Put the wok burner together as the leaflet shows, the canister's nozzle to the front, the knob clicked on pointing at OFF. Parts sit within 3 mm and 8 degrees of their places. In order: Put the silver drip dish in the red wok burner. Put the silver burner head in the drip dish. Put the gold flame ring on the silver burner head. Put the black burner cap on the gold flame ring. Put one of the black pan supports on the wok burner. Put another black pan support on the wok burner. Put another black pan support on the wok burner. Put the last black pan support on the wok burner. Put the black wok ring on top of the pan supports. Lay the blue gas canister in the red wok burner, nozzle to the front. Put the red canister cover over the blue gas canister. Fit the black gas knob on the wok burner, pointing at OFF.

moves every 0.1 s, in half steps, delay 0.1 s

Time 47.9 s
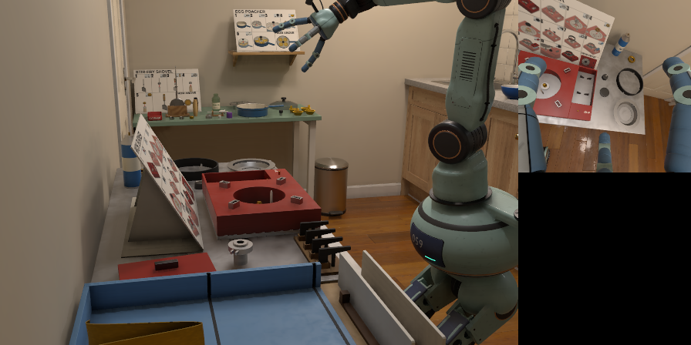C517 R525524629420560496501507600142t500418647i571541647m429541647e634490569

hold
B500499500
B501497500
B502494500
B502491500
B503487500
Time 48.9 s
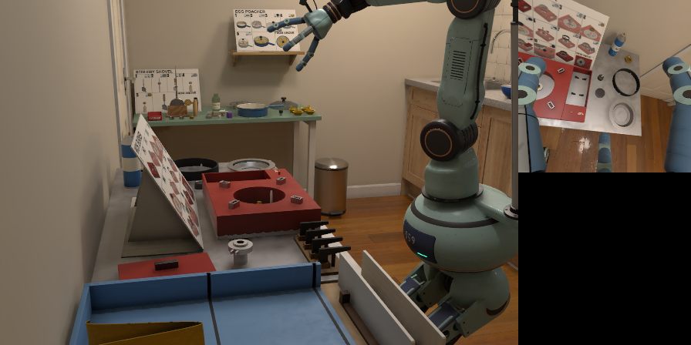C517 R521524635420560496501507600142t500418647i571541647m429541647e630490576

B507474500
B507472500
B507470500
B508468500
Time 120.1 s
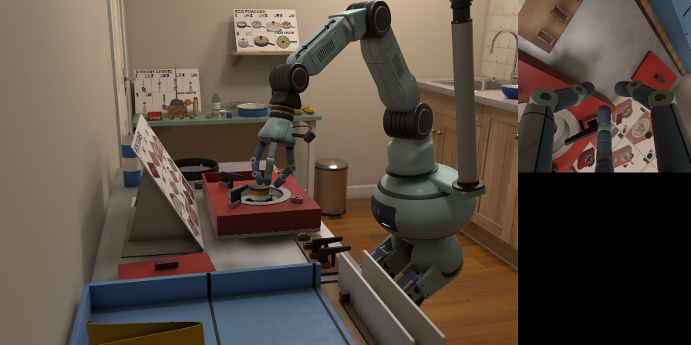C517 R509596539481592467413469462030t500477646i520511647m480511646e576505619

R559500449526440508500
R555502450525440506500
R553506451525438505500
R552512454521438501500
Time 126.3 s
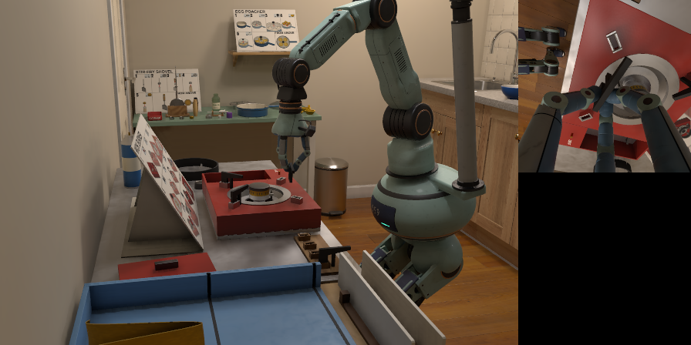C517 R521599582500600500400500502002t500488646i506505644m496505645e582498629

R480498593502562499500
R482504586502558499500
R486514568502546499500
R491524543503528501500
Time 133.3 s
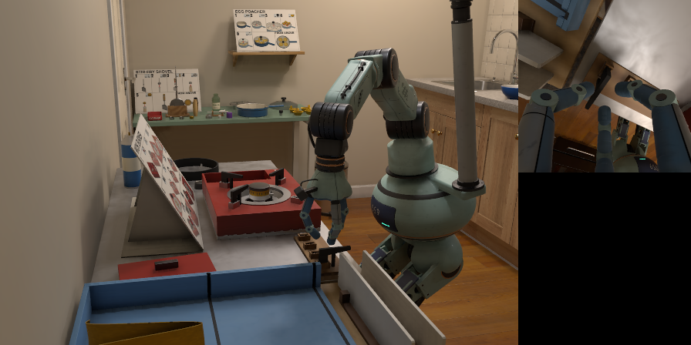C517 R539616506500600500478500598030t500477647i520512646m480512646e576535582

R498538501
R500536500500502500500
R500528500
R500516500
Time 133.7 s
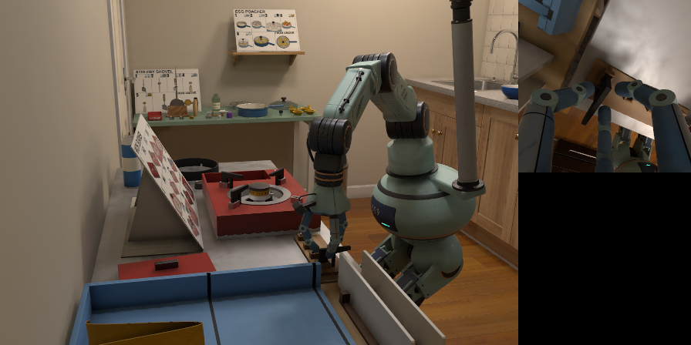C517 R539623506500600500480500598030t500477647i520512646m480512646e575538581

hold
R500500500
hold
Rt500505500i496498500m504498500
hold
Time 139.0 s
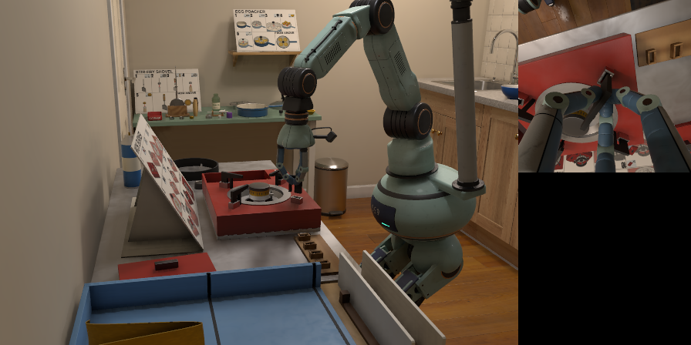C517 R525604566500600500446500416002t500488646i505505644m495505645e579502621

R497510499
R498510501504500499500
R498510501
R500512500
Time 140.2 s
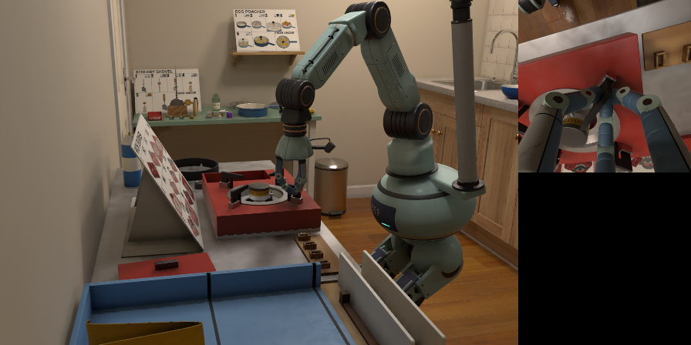C517 R525610565501600504446504416002t500488646i505506644m495505645e576505618

hold
Rt500511494i490493493m511492492
Rt500499500i499500500m501500500
Rt500498500i502501500m498501500
Rt500496500i503502500m497502500
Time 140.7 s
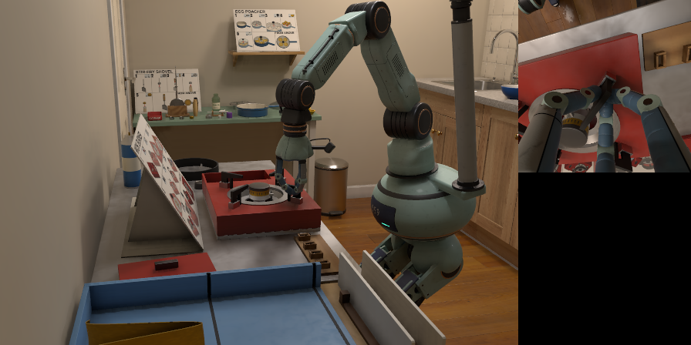C517 R525610565501600504446504416004t500487646i506506644m494506645e576505618

Rt500495499i506502500m493503500
Rt500495500i507502502m493503501
Rt500497500i507502502m493502501
hold
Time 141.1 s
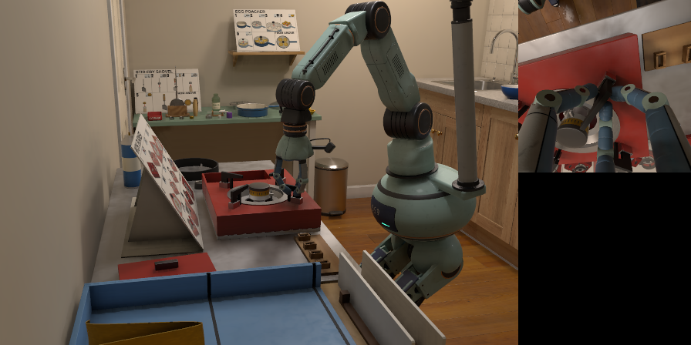C517 R525610565501600504446504416015t500482646i511508645m488509646e576505618

hold
hold
R500486500t500494500i507503500m494503500
R499468503t500490500i510505500m490505500
R487460523501492502500
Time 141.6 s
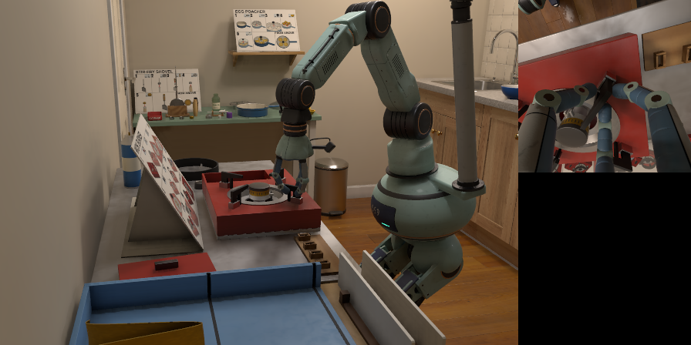C517 R525609565501600504446504416024t500479646i517510646m483510646e576505618

R471460547503484503500
R456474571508478504500
R444490588511472507500
R441498595511468507500
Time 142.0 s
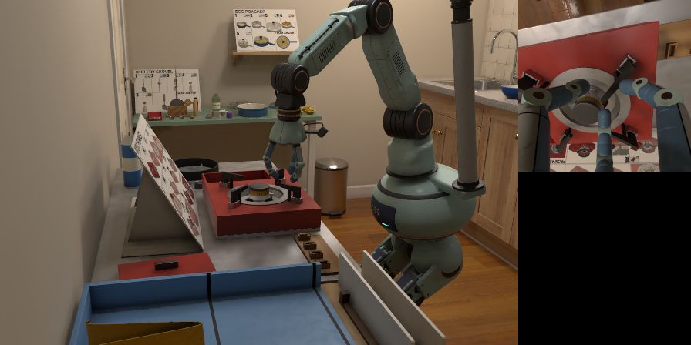C517 R519601575498600506456505411042t500471646i525514646m475515646e578502623

R441498597511466507500
R441498597512468505500
R439500598514468504500
R439500596515468506500
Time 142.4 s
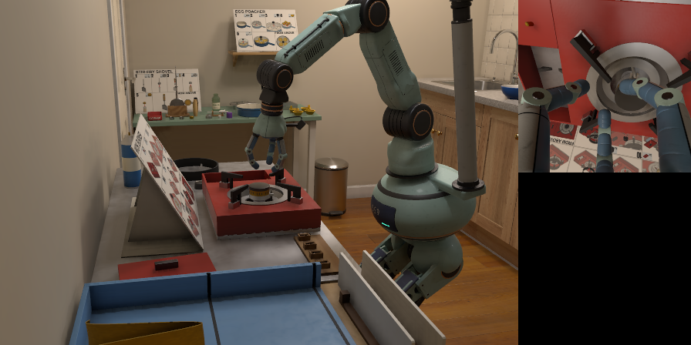C517 R505601596492599513478510403043t500471646i525515646m474515646e576501629

R439498598515466506500
R441498597514468504500
R439500598516468503500
R439500596516468503500
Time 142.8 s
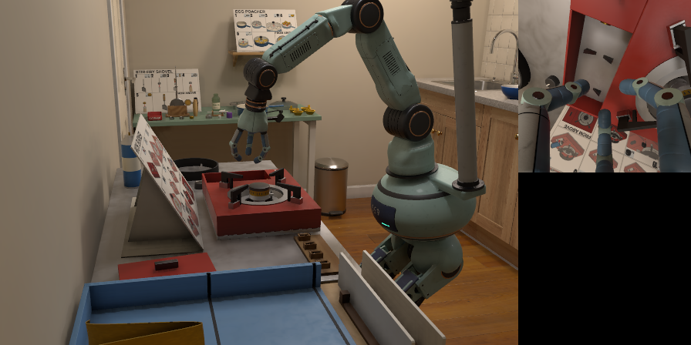C517 R492600617485597519502520402043t500471646i525515646m474515646e573502634

R439500598516470503500
R439498598516470503500
R439498596517470501500
R439500596517470501500
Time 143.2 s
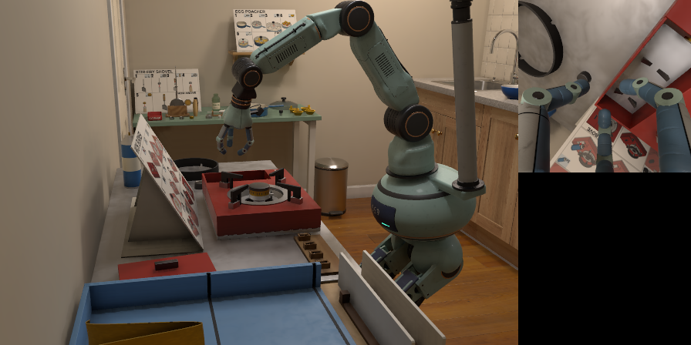C517 R480600636479595525521529407043t500471646i525515646m474515646e568504639

R439502598519468500500
R439506596520468502500
R441518591521468501500
R453542574519472500500
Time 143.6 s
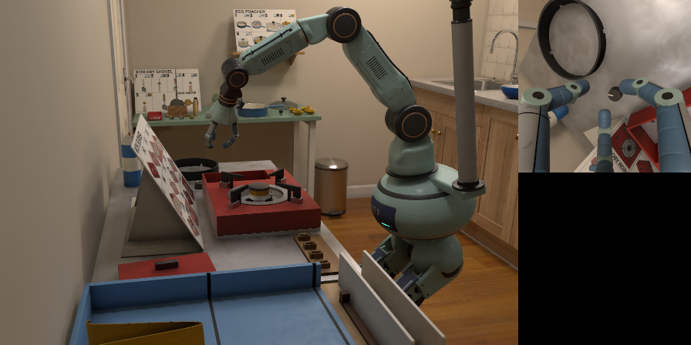C517 R466600657473591531542540419043t500471646i525515646m474515646e561509644

R468560550516476499500
R481556527511484501500
R492540509
R499522503503498501500
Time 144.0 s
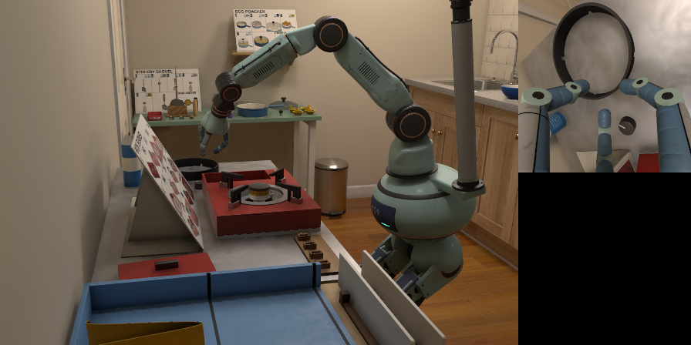C517 R457609672467587536557549434043t500471646i525515646m474515646e553515647

hold
hold
hold
R500514500
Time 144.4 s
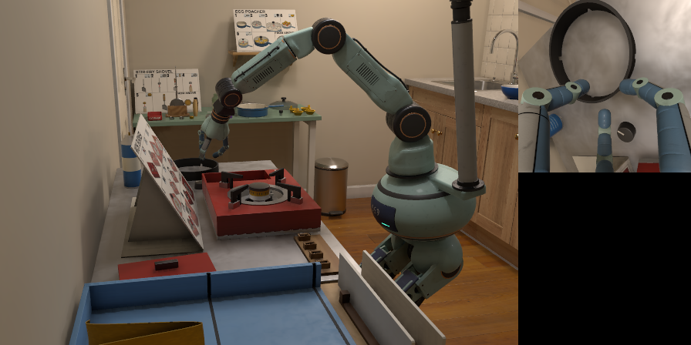C517 R456613672466587537558550436043t500471646i525515646m474515646e552516647

R501530502
R501540502500502500500
R501544502
R500546500
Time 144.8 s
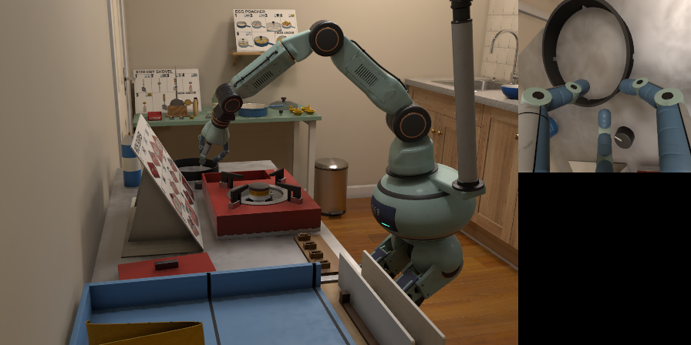C517 R456619673466587537558550436043t500471646i525515646m474515646e550518647

R500544500
R500538500
R500530500
R500518500
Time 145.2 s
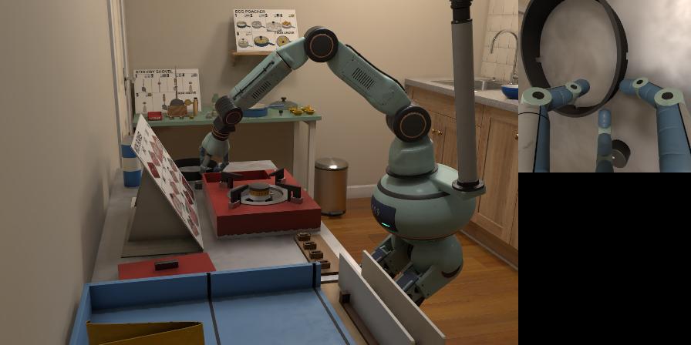C517 R456628673467587537558550436043t500471646i525515646m474515646e547522647

hold
R500500500
hold
Rt500509500i494497500m506497500
Rt500510501
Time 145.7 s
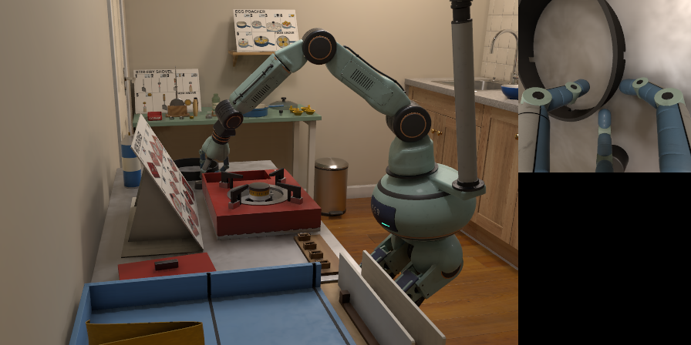C517 R456631673466587537558550436043t500471646i525515646m474515646e546524647

Rt500519494
Rt500523487
Rt500522486m502499500
Rt500520484m502498500
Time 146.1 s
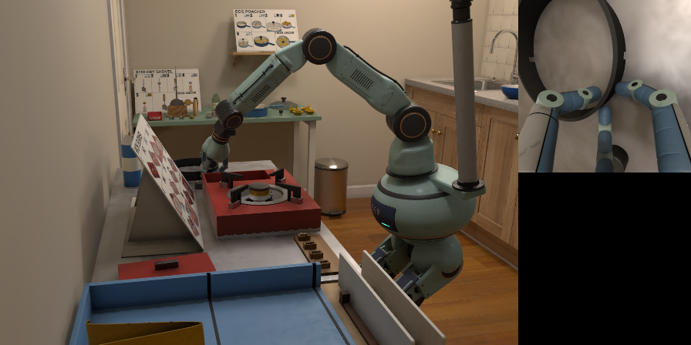C517 R456631673466587537558550436022t500490641i520512646m479512646e546524647

Rt500520483i500497500m503495500
Rt500519483i500493500m503491499
Rt500519483i500488499m504486498
Rt500519483i498486498m506484496
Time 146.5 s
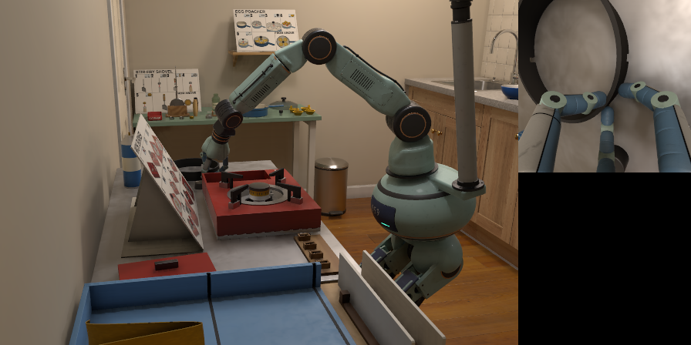C517 R456631673467587537558550435023t500495638i520517647m479517648e546524647

Ri495485497m508483494
Ri495484497
hold
R500498500
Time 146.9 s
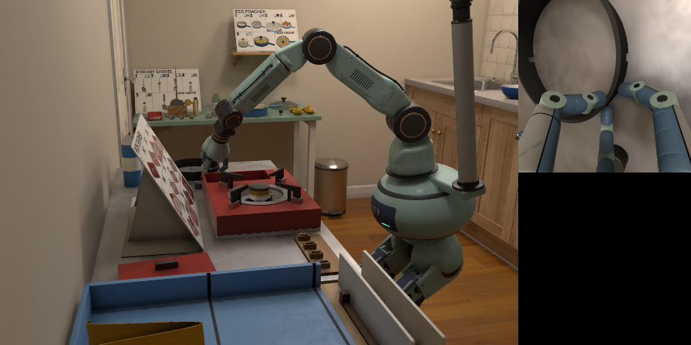C517 R456631673467587536558549435022t500494638i520516647m479516648e546524647

R498484501
R498466501
R500444500
R503428497503496503500
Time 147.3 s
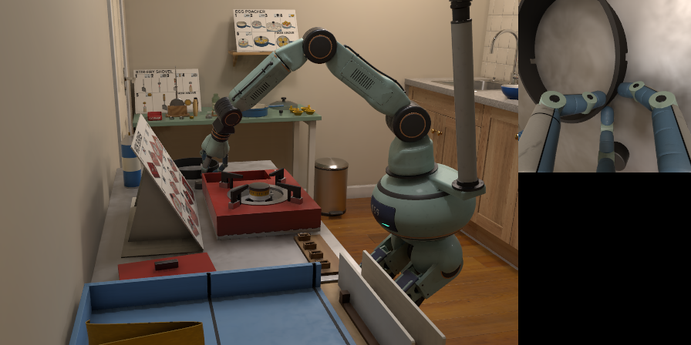C517 R456628673468587536558549435022t500494638i520516648m479516648e547522648

R509416489503488503500
R517412480503482503500
R527416466503476503500
R536424455503470503500
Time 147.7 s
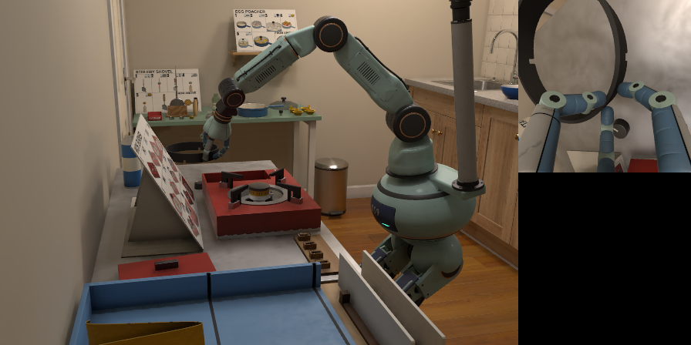C517 R458611670464587534563549440022t500494638i520515648m479516648e555513647

R547436443503466501500
R552452435503468501500
R557468429501468504500
R560482426501470502500
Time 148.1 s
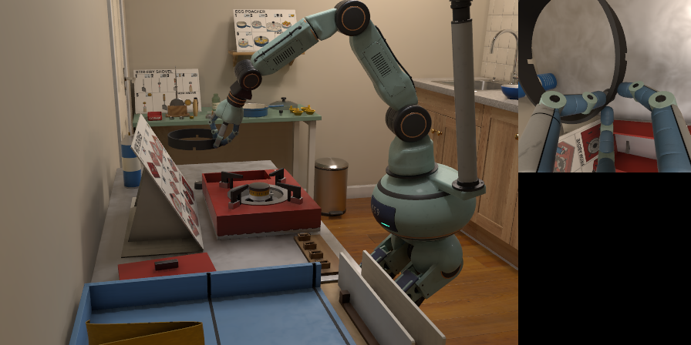C517 R468598658457587525575550457022t500494638i520515648m479516648e570502645

R562488425503470501500
R560490426503470501500
R559490424501472502500
R559490424499472503500
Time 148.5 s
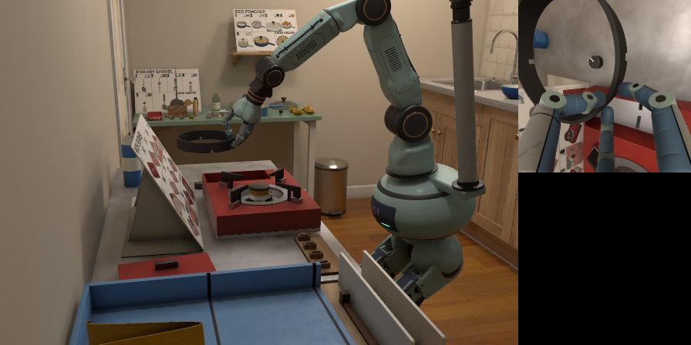C517 R481596642453587515583550476022t500494638i520515648m479516648e583495643

R559490424499470503500
R559490424501470502500
R560492426501472502500
R559492424499470503500
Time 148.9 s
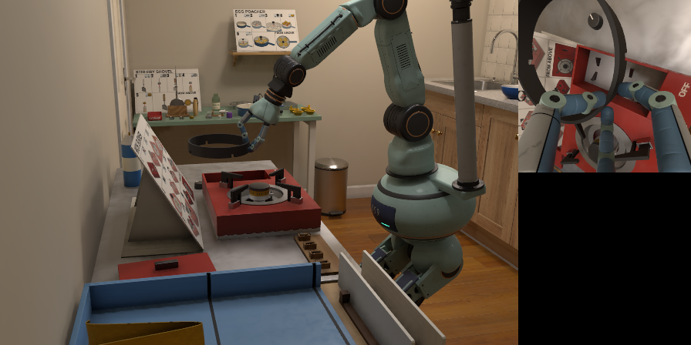C517 R494594625451587504587549494022t500494638i520515648m479516648e594491643

R561490423499470503500
R559490424499470503500
R557490424499472503500
R559492424499472503500
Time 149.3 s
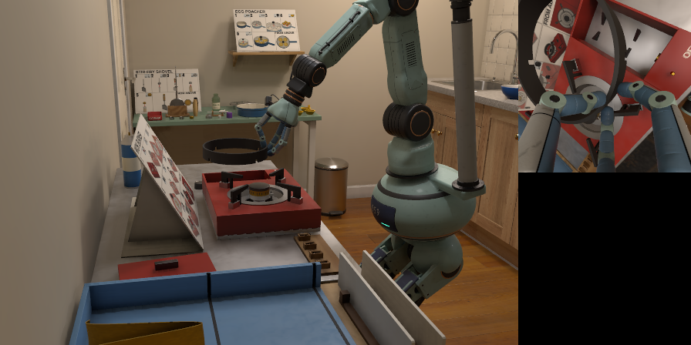C517 R508593608451587493586549513022t500494638i520515648m480516648e602489645

R556496427499472503500
R552506435499474503500
R534516455496484501500
R518522477496492501500
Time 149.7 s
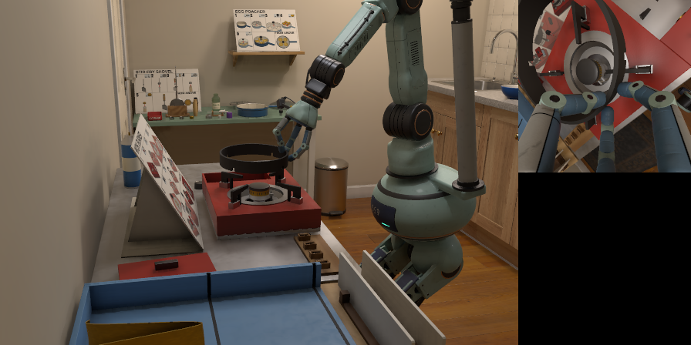C517 R520593593453587484581549531022t500494638i520515648m480517648e605489647

R506514492
R501502497499498503500
hold
hold
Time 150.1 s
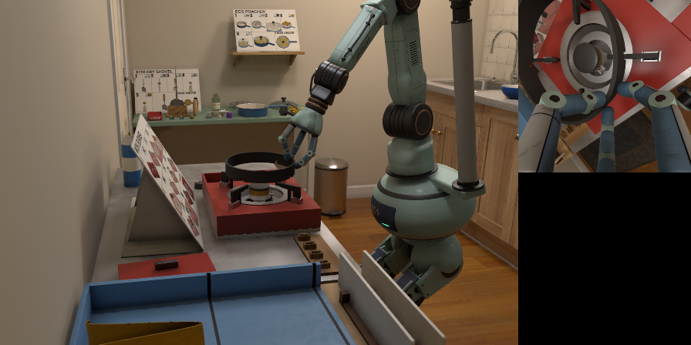C517 R522596589455587482581549534022t500494638i520514648m480517648e603489646

R501494502497500505500
hold
hold
hold
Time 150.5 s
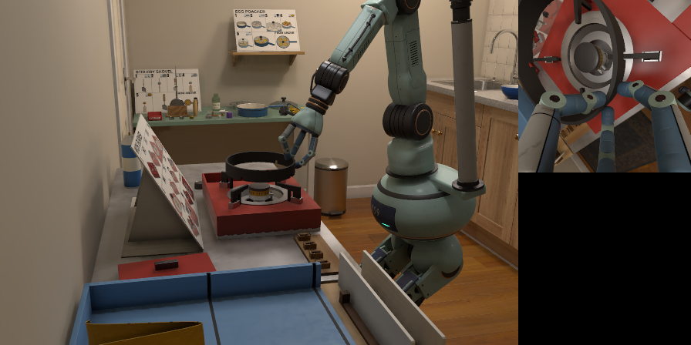C517 R522596589454587481580550534022t500494638i520514648m480517648e603489646

hold
R499496503
R499494503497500505500
hold
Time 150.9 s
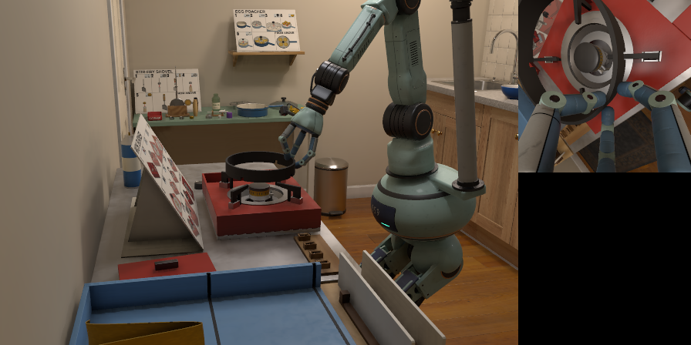C517 R522596589454587481580550533022t500494638i520514648m480517648e603489646

hold
hold
R499502503498504501500
R497508503497506499500
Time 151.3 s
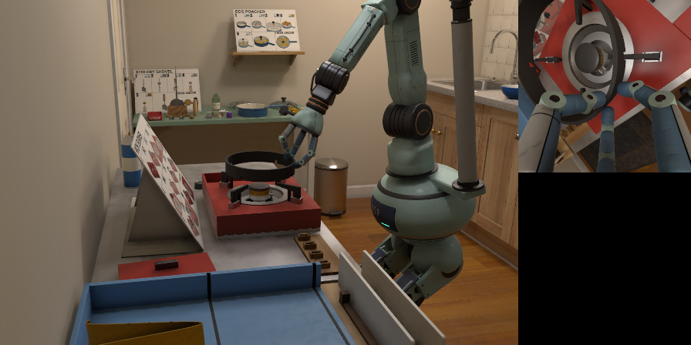C517 R522596589453586481580550533022t500494638i520514648m480517648e604489646

R497514503497506499500
R499516503498506501500
R501514502
R501512502499502503500
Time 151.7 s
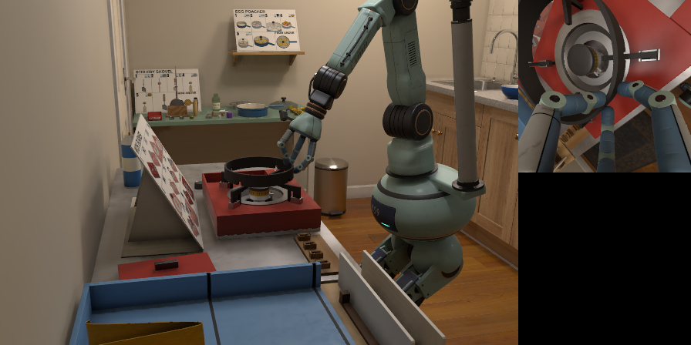C517 R522601590455588483583548529022t500494638i520515648m480517648e601490644

R498510501
R498506501499500503500
hold
R501496502
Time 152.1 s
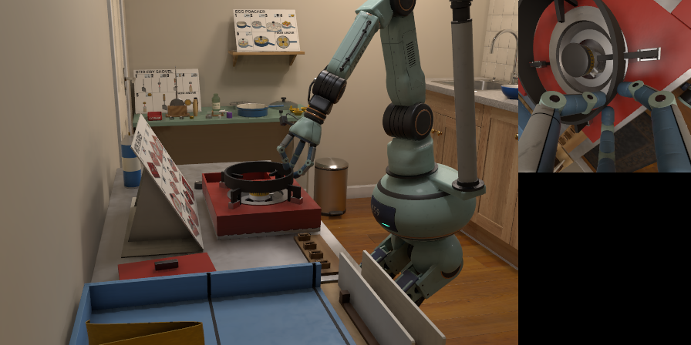C517 R522604590456588483583547529022t500494638i520515648m480517648e599490642

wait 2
R499494503
hold
R499498503500500500500t500515487i494493497m508491496
Rt500506496i499496499m502495499
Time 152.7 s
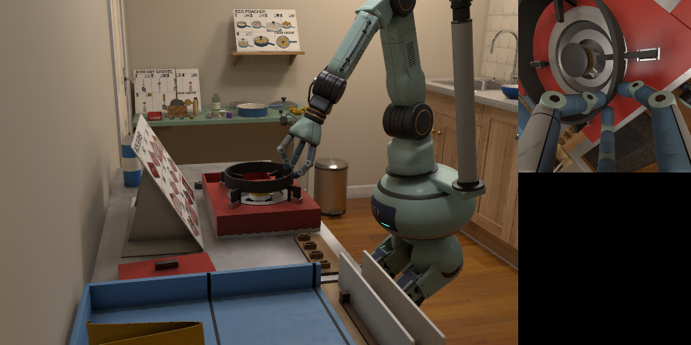C517 R522604590456588483583547529022t500494638i520515648m480517648e599490642

R498498501t500499500i501500500m499500500
Rt500496501i503501500m497501500
Rt500495501i505502500m495502500
Rt500483505i508503499m492502499
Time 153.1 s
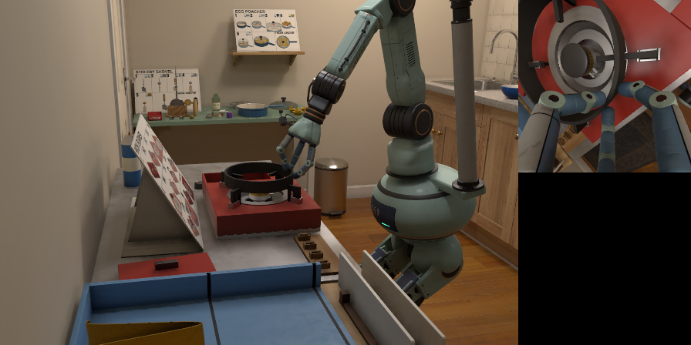C517 R522604590456588483583547529025t500493639i521515648m479518648e598490642

Rt500483506i505501499m495499499
Rt500485505i502499499m497497499
Rt500492503
Rt500495502m500498500
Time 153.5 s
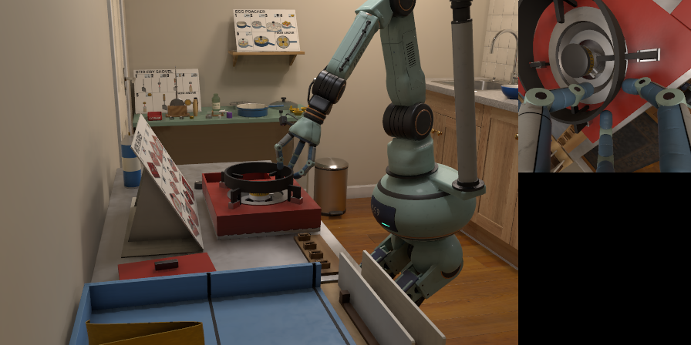C517 R522604590456588483583547529044t500475645i527517647m473518647e598490642

Rt500497501
R502502499
hold
hold
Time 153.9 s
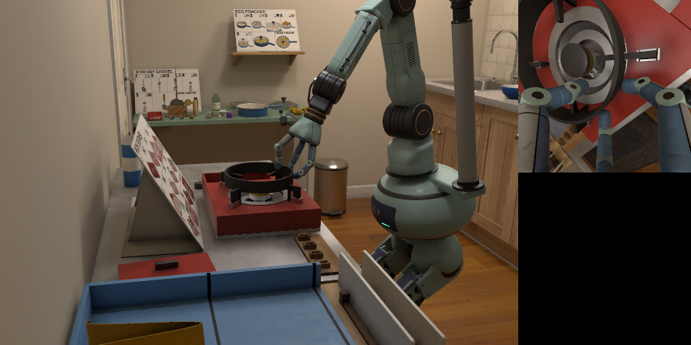C517 R522604590456588483583547529046t500470646i527516647m473516647e598490642

hold
R500486500
R500470500
R500452500
R500440500
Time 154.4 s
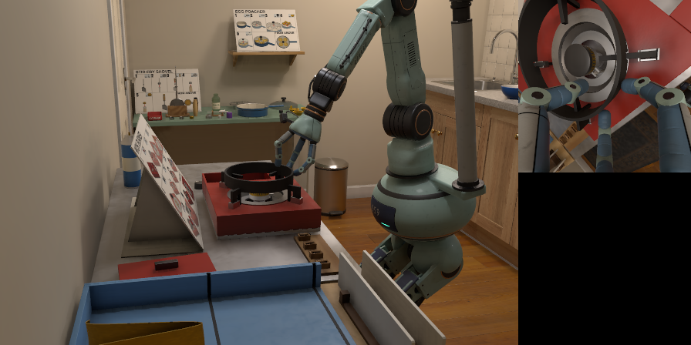C517 R522601590456588483583547529046t500469646i527516647m473516647e600490643

R500446500
R500462500
R499480498
hold
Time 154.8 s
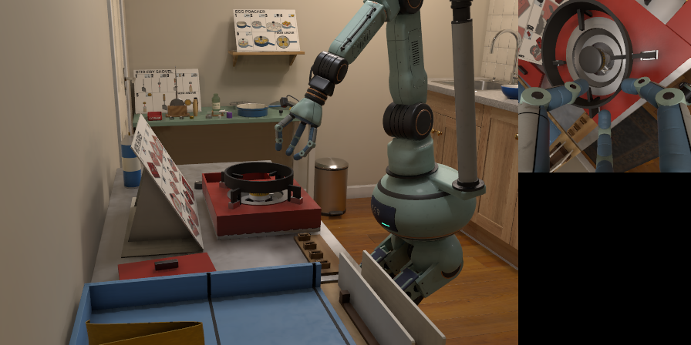C517 R522589590456588483583547529046t500469646i527516647m473516647e606489648

hold
hold
B502502500
B506506500
B513512500
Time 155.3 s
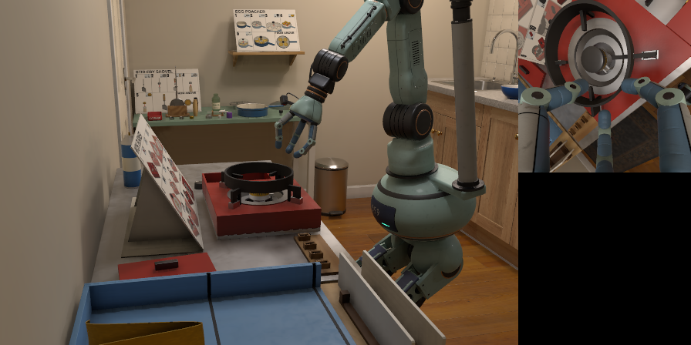C517 R522589590456588483583547529046t500469646i527516647m473516647e606488648

B519519500
B525525500
B530529500
B533532500
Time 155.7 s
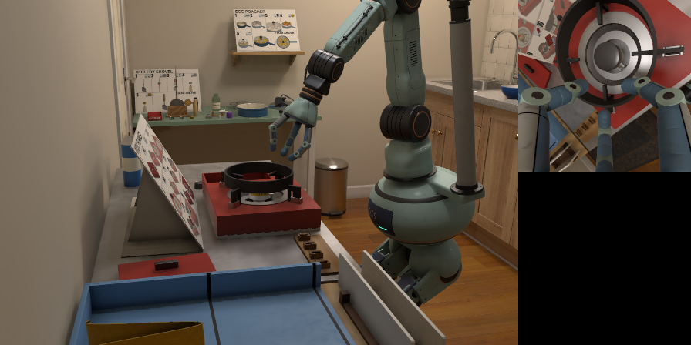C517 R517589580456588483583547529046t500469646i527516647m473516647e601488638

B535533500
B535533500
B534533500
B531531500
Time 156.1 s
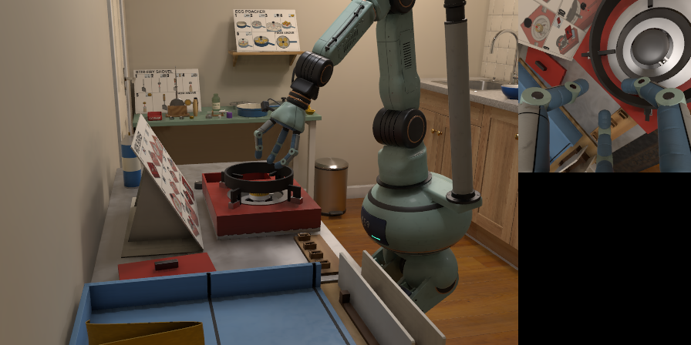C517 R507589561456588483583547529046t500469646i527516647m473516647e591488620

B528527500
B523522500
B518517500
B512512500
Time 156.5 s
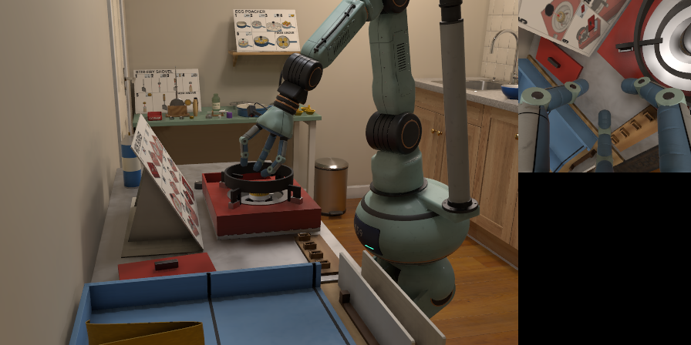C517 R500589547456588483583547529046t500469646i527516647m473516647e583489604

hold
hold
hold
hold
